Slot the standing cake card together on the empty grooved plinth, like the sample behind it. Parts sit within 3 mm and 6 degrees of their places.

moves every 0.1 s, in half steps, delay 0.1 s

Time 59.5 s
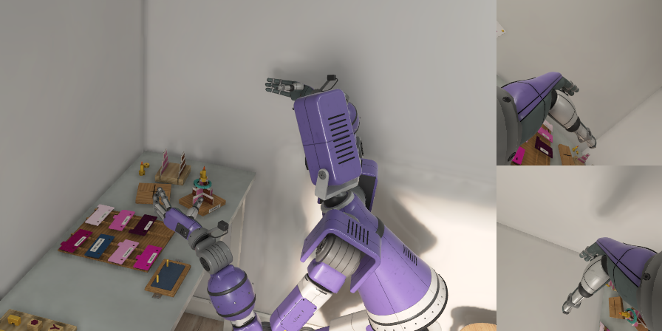C528 R537676734402487485483519597096t515488623i521606624m504606625r487607622e613739751 L471721617492483598597522511096t515512623i521394624m504394625r487393622e537799561

hold
R500496500 L500496500
R502484500e498486500 L502484500e501482488
R502470499e498474500 L502468499e505464481
R504458499e500460500 L502456499e505452481
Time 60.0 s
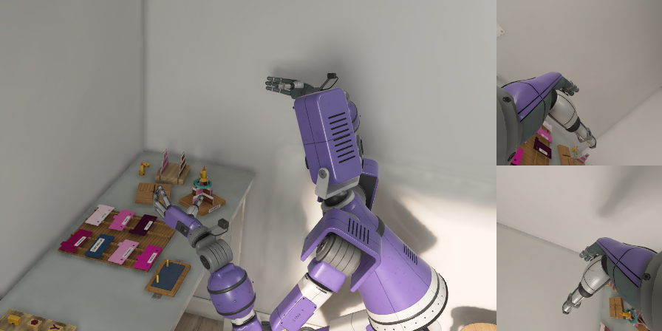C528 R537674734402487485483519597096t515488623i521606624m504606625r487607622e613738751 L471719618492483598597522511096t515512623i521394624m504394625r487393622e537797560

R502450499500500500500e502450499 L500448500e498448485
R500446500e504446499 L500446500500500502500e495446488
R500448500e504448499 L500448500e497448489
R500456500e502458499 L500458500e502454492
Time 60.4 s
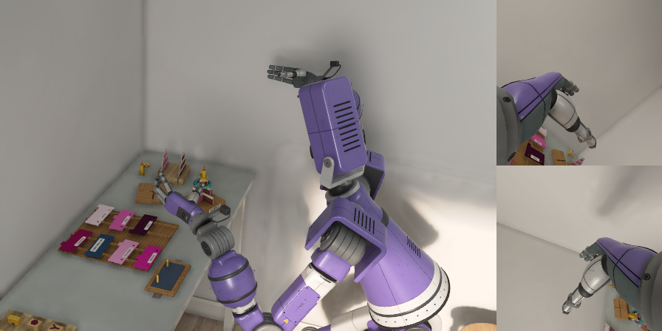C528 R537663734402487485482519597096t515488623i521606624m504606625r487607622e614728751 L472707617493483598597523511096t515512623i521394624m504394625r487393622e537786557

R500458500e504458499 L500458500e501456494
R500456500500500502500e504458499 L500456500e501454494
R500458500e504460499 L500458500e504454493
R500458500e504456499 L498458500e504454493
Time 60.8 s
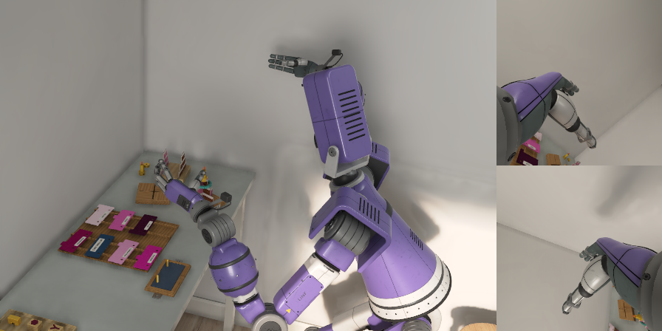C528 R537654734402486485482519597096t515488623i521606624m504606625r487607622e614718751 L472698617493483598597523511096t515512623i521394624m504394625r487393622e537776555

R500460500e504458499 L498460500e504454493
R500458500e502454499 L500458500e504452493
R498464501e500462500 L500466502500500498500e508456492
R496472501500500498500e498472500 L498474500e515460491
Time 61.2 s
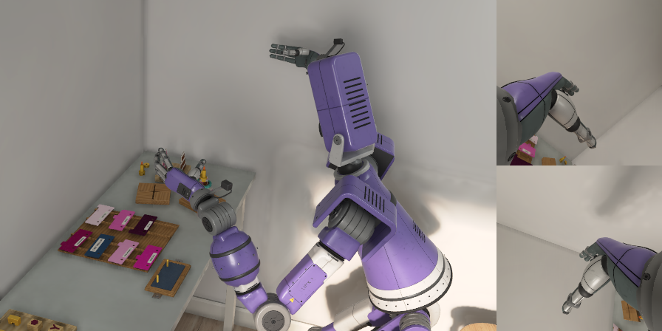C528 R537645734402486485482519597096t515488623i521606624m504606625r487607622e615709750 L471689617493483598597523511096t515512623i521394624m504394625r487393622e537766553

R496490501e496488501 L498492500e513478491
R498500500 L498502501
hold
L502496500500500500500
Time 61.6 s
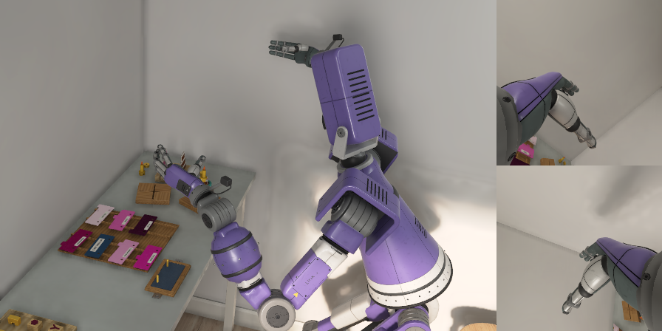C528 R536643734402487485482519597096t515488623i521606624m504606625r487607622e614706750 L471688618492483598597522511096t515512623i521394624m504394625r487393622e540761552

hold
hold
B505500503
B515501508
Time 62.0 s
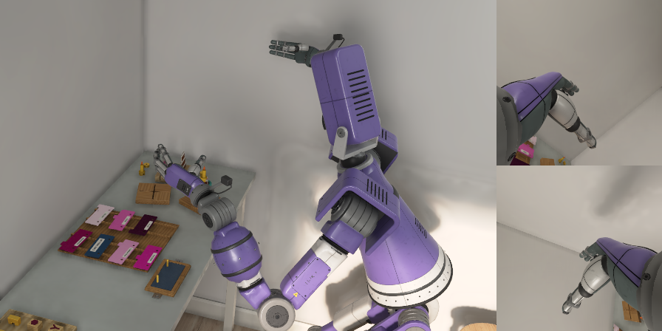C528 R537643734402487485482519597096t515488623i521606624m504606625r487607622e615706750 L471688618492483598597522511096t515512623i521394624m504394625r487393622e539761552

B528503515
B540504522
B550505528
B559506532
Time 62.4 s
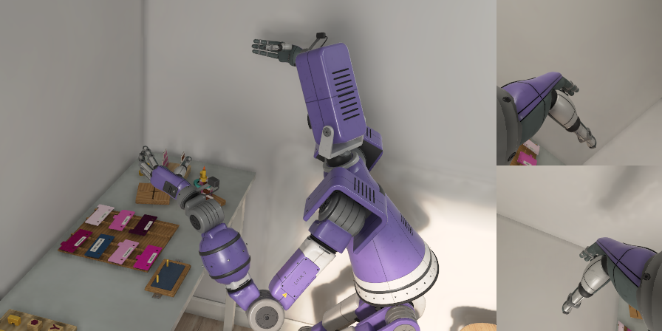C528 R519643731403487480478519596096t515488623i521606624m504606625r487607622e600706751 L459688612487483598596522516096t515512623i521394624m504394625r487393622e532761550

B563507535
B566508537
B565508536
B563507535
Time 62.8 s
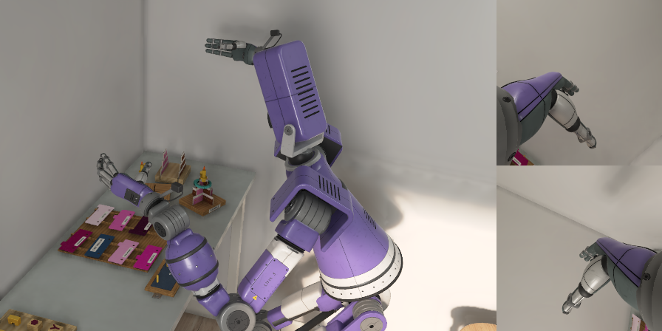C528 R481643723405487470468519593096t515488623i521606624m504606625r487607622e561706752 L434688598477483596594522526096t515512623i521394624m504394625r487393622e514761545

B556506531
B547505526
B536504521
B526503515
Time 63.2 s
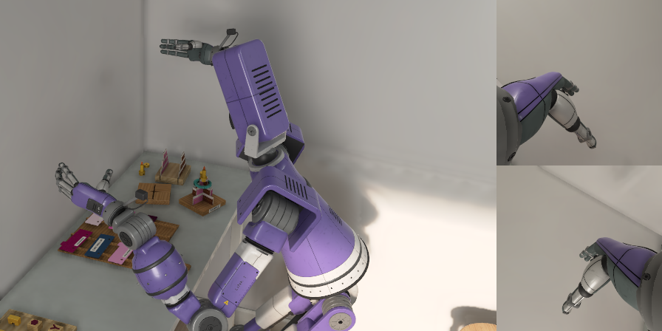C528 R449643713408487462460519590096t515488623i521606624m504606625r487607622e524706748 L413688585469483594592521534096t515512623i521394624m504394625r487393622e497761538

B514501508
hold
hold
R506498501
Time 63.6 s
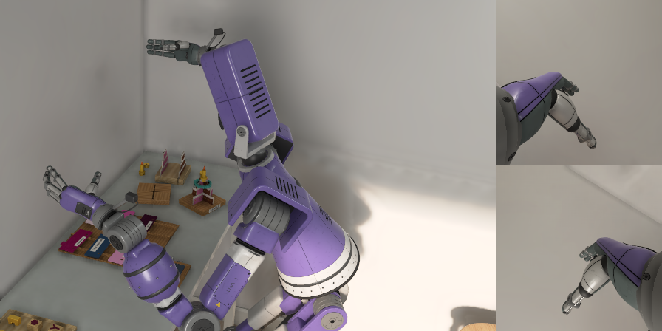C528 R442643710409487460458519589096t515488623i521606624m504606625r487607622e513706746 L409688581467483593591522536096t515512623i521394624m504394625r487393622e492761535

hold
hold
hold
hold
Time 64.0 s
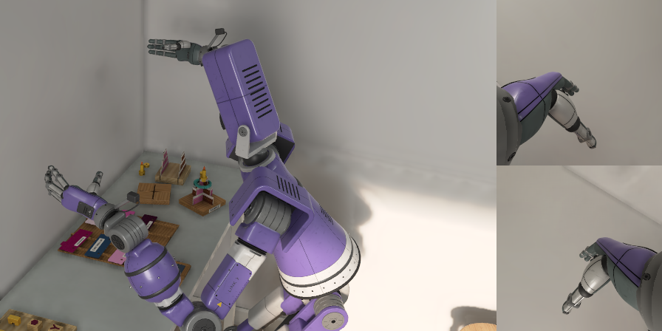C528 R442643711409487460458519589096t515488623i521606624m504606625r487607622e514706746 L409688581467483593591522536096t515512623i521394624m504394625r487393622e492761535

hold
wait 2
Rr500498500
Ri501500500m501500500r500475500
Ri502500500m502500500r501445484
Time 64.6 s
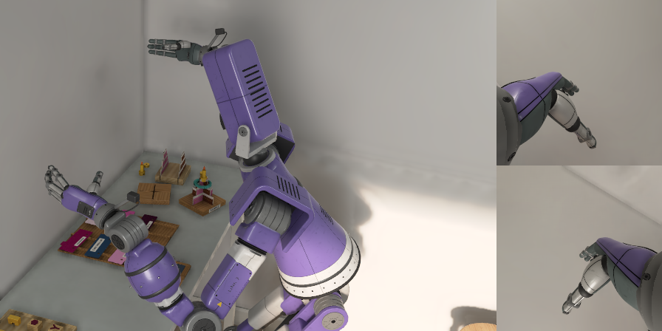C528 R442643711409487460458519589096t515488623i521606624m504606625r487606622e514706746 L409688581467483593591522536096t515512623i521394624m504394625r487393622e492761535

Ri502500500r502442458
Rr502463446
Rr501490465
Rr501499485
